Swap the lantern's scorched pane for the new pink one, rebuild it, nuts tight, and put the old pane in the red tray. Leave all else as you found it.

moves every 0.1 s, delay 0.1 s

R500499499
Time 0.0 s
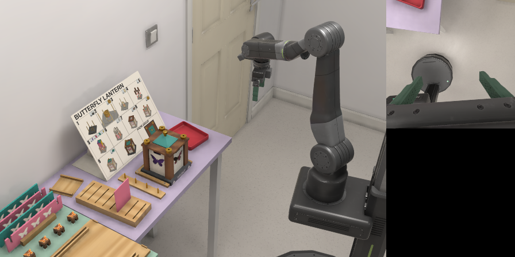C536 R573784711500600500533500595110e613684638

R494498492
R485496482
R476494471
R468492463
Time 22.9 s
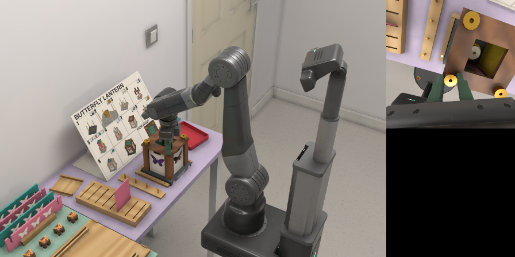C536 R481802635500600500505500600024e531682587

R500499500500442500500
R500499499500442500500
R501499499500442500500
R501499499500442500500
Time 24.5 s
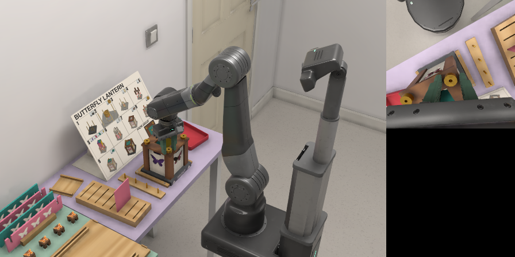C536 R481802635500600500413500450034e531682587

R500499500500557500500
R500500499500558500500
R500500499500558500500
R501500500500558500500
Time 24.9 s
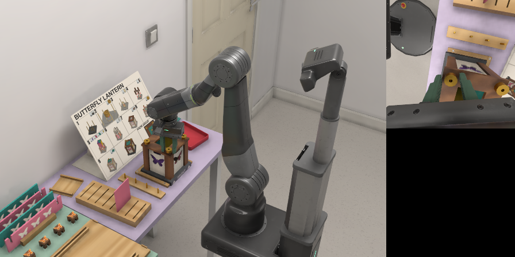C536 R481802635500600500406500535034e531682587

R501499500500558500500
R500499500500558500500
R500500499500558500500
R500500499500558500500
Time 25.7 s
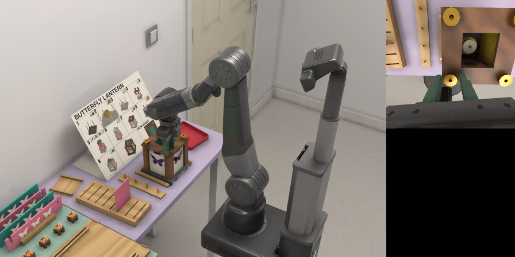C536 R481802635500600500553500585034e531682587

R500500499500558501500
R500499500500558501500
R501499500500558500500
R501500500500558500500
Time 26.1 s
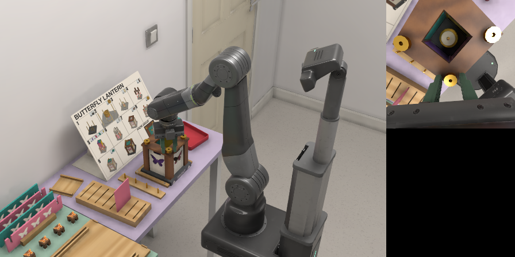C536 R481802635500600500599500512034e531682586

R500500500500557501500
R500500499500557501500
R501500499499558500500
R501500500499558500500
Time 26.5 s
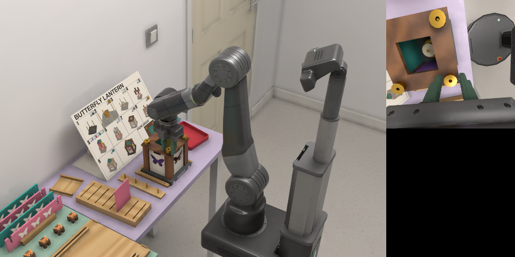C536 R481802635500600500572500431034e531682586

R500500500500558500500
R500499499500558500500
R500499499500554500466
R500500500500533500500
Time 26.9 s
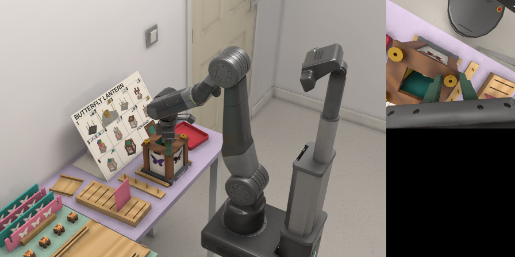C536 R481802635500600500493500400034e531682587

R501500500501511500500
hold
hold
hold
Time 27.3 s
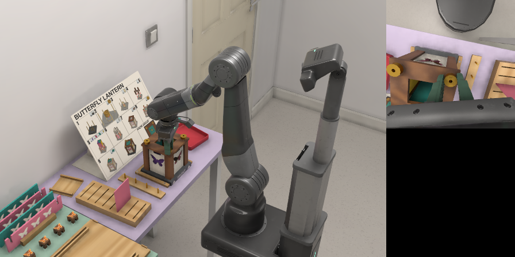C536 R481803635500600500474500404024e531682587

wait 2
R500499500500475500500
R500499500500451500500
R500499500500443500500
R500499500500442500500
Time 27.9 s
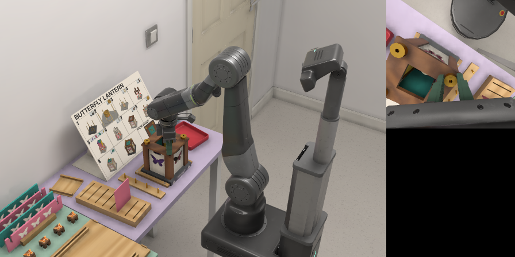C536 R481803635500600500521500402024e531682587

R500499499500442500500
R500499499500443500500
R501499499500442500500
R501499499500442500500
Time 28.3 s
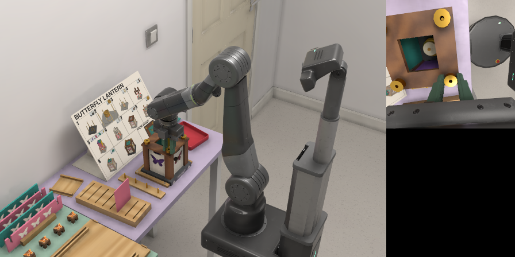C536 R481802635500600500589500454024e531682587

R501499499501442500500
R501499499501442500500
R501499499500442499500
R501499499500442499500
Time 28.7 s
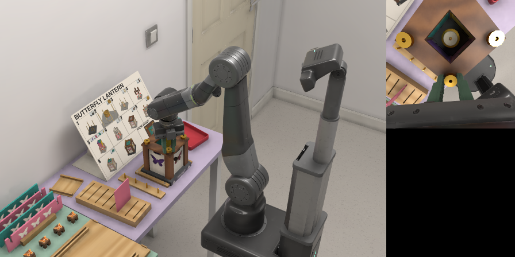C536 R481802635499600500592500540024e532682586

R501499499500442500500
R501499499500443500500
R501499499501443500500
R501499499501442500500
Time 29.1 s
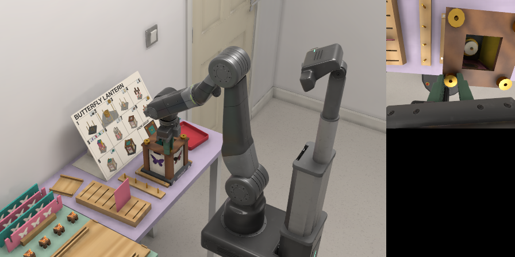C536 R481802635500600500527500596024e531682587

R501499499501442500500
R501499500501442500500
R501499500501442500500
R501499500501442500500
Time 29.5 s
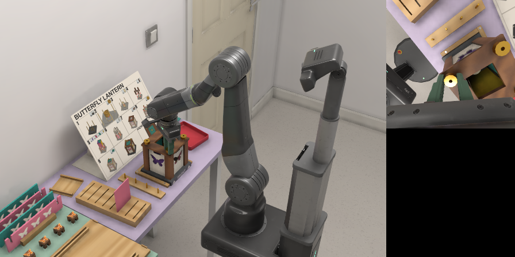C536 R481802635500600500442500582024e531682587

R501499500501442500500
R501499500501442500500
R501499500501442500500
R501499500500442500500
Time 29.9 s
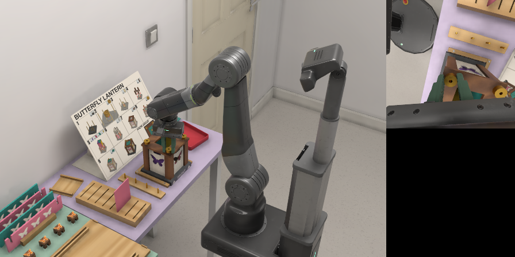C536 R481802635500600500400500507024e531682587

R501499500500442500500
R501499500501446500510
R501499500500467500500
R501499500500489500500
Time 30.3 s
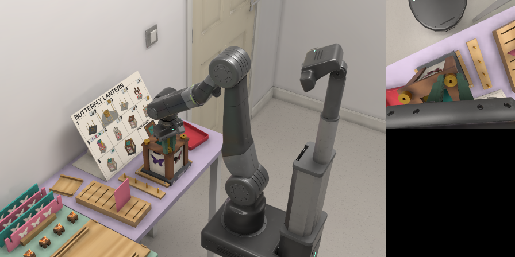C536 R481802635500600500426500432024e531682586

hold
R500500499500504500500
R500500499500525500500
R500500500500547500500
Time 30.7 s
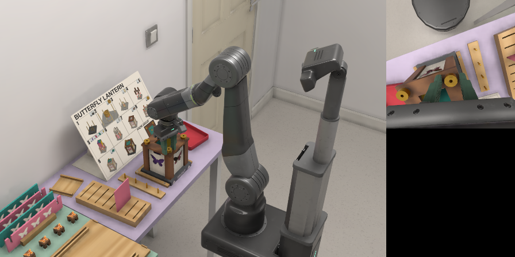C536 R481802635500600500424500435034e531682586

R501499500500556500500
R501500500500558500500
R500500499500558500500
R500500499500558500500
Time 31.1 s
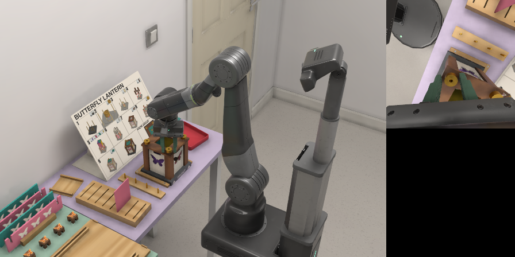C536 R481802635500600500401500514034e531682587

R500499500500558500500
R501500500500558500500
R501500500500558500500
R500500500500559500500
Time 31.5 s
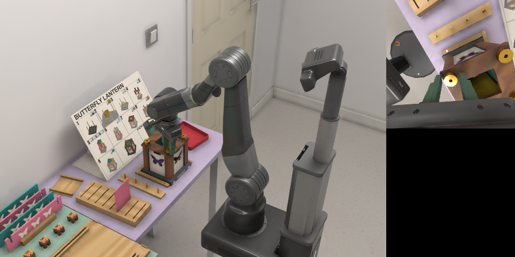C536 R481802635500600500448500586034e531682587

R500499499500559500500
R500500499500554500466
R501500500500533501500
R501500500500511501500
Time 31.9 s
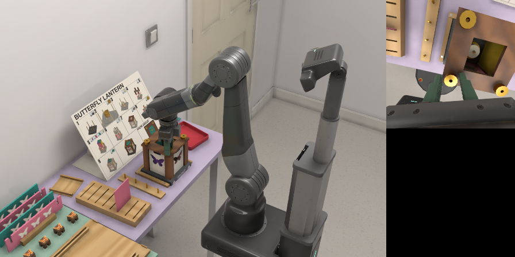C536 R481802635500600500528500596033e531682587

hold
R501499500500496500500
R501499500500475500500
R501499500500453500500
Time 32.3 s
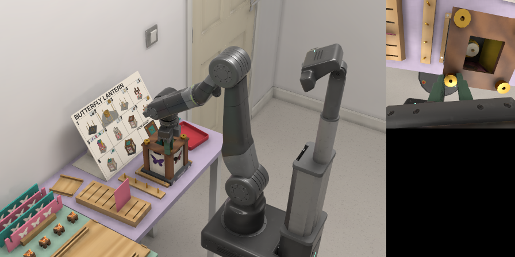C536 R481802635500600500524500597022e532682586

R501499500500444500500
R501499499501442500500
R501499499501442500500
R501499499500442500500
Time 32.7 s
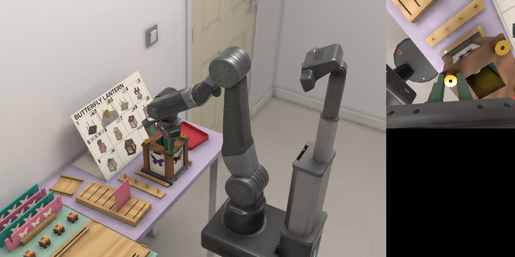C536 R481802635500600500443500582022e532682586

R501499499501442500500
R501499499501442500500
R501499499500442500500
R501499499500442500500
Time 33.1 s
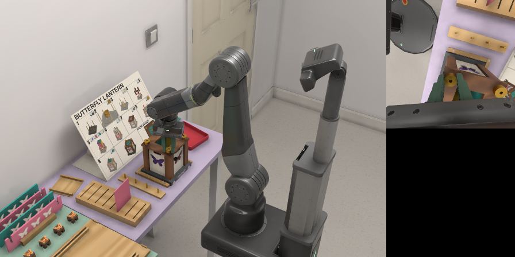C536 R481802635500600500400500508022e532682586

R500499500501442500500
R501499500501446500500
R501497499500466500500
R501495499
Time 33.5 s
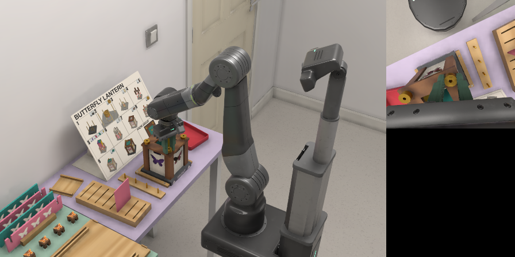C536 R481802635500600500426500433022e532682586

hold
R500498500500500500500
hold
hold
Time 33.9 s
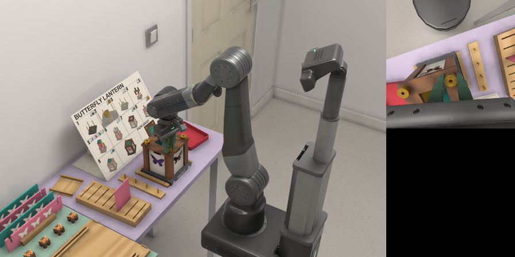C536 R481801635500600500429500430022e532682586

R501496499
R502491501500503500500
R509482511500519500500
R517477522500537500500
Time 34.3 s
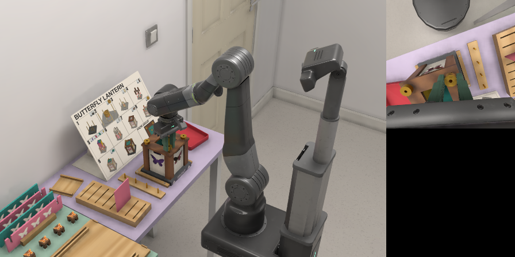C536 R482798636500600500425500434022e534682585

R525484533500547500500
R531494540500550500500
R532502543500551499500
R533506543500552499500
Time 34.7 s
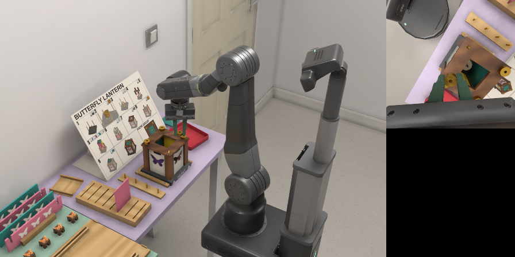C536 R493793651499600500400499499022e537682587

R533508543500552499500
R532510542501552499500
R529519538501552499500
R525529533501552500500
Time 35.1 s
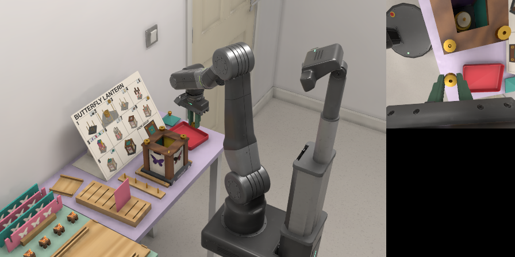C536 R507797670500600500430500571022e535684598

R518540523500552500500
R510548513500551499500
R504553505500551499500
R501553500501550500500
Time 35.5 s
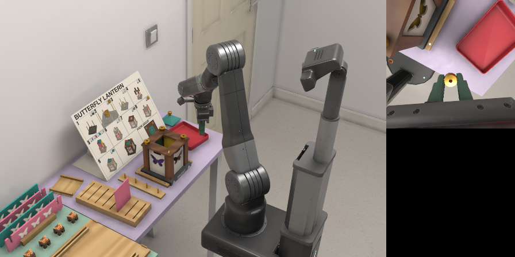C536 R513815679500600499502501600022e530690614

R500547498501539500500
R500540498500526500500
R500527499500514500500
R500516498
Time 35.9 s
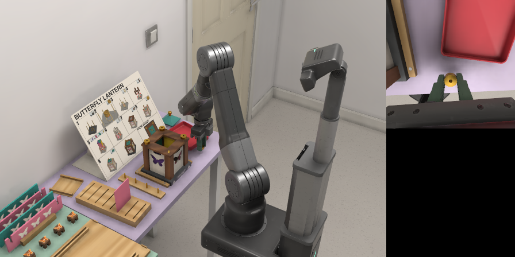C536 R514834679500600500549500587022e522698628

R500510498
R500509499501500500518
R500505499
hold
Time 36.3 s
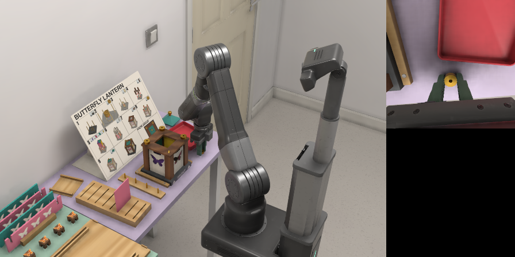C536 R513840679500600500553500585022e520701632

hold
hold
hold
R500491499
R500480499500503501500
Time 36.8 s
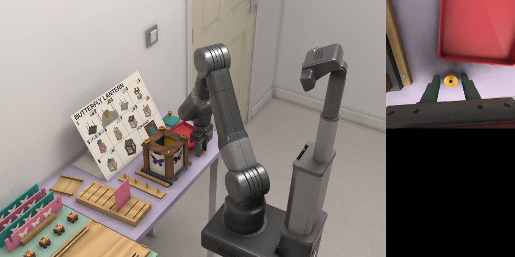C536 R513840679500600500553500585040e520702632

R499466498500519501500
R497455497500536500500
R493448494500546500500
R488446492499551500500
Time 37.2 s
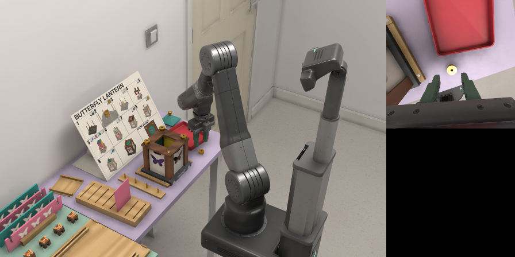C536 R512824679500600501581500559040e525695623

R481447488499553500500
R474451485500554500500
R467457481500554500500
R461464478499554501500
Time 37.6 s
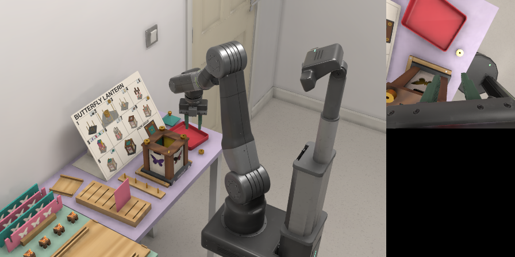C536 R503801673500600501598500482040e530687606

R456473475499554501500
R453481473500553500500
R450490472500553500500
R449498472500554501500
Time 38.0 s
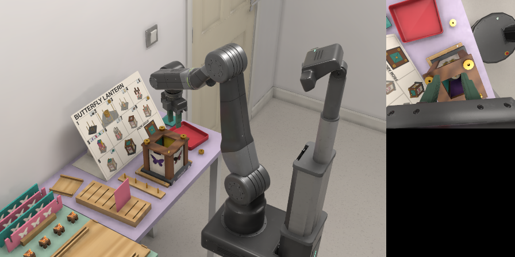C536 R483790662501600501554500416040e529684597

R451508473500553501500
R455515475500549501500
R467519481499534501500
R480518489499517501500
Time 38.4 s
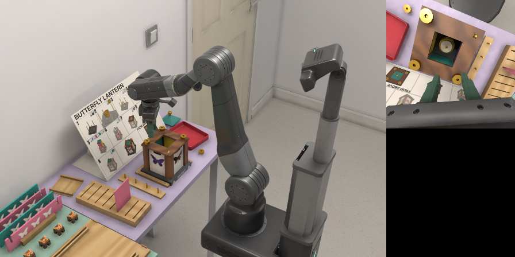C536 R463794650501600500483501402040e520686595

R491511496500507501500
hold
hold
hold
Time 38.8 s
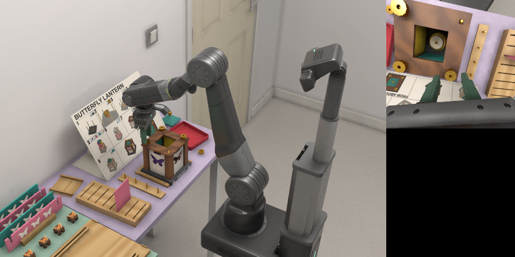C536 R459798648501600500473500404040e515688596

R501509499
R501517499500499501460
R501513499
hold
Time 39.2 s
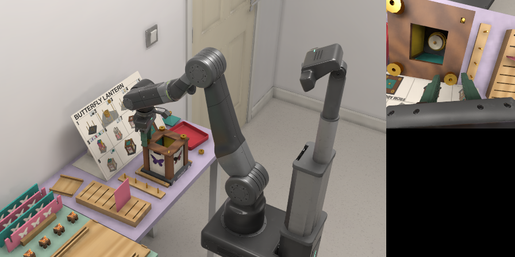C536 R459803648500600500474500404040e514689597

hold
hold
hold
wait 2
R501499499500476500500
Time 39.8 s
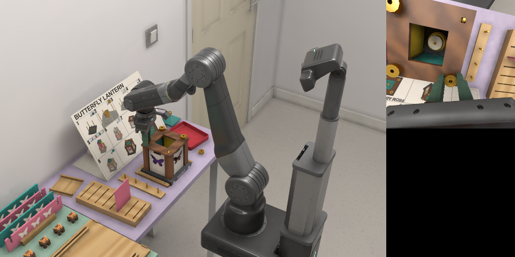C536 R459803648500600500474500404023e514689597

R501499499500451500500
R501499499501443500500
R501499499501442500500
R501499499500442500500
